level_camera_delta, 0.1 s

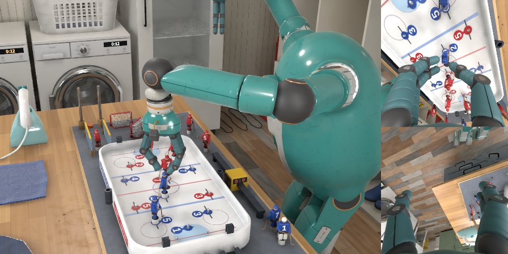R 102 405 1718, -1 100 0, 2 0 -100, 126, tips 0 -75 146, 12 74 147, -12 74 147. L -58 580 1002, 4 100 -1, -98 5 21, 17, tips 0 17 145, 12 -17 147, -12 -16 147. Base. Camera 718, 0 43 90, 100 -1 0

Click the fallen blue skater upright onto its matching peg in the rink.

R500500500 L495481529504496500519t500510500i500491500m500490499
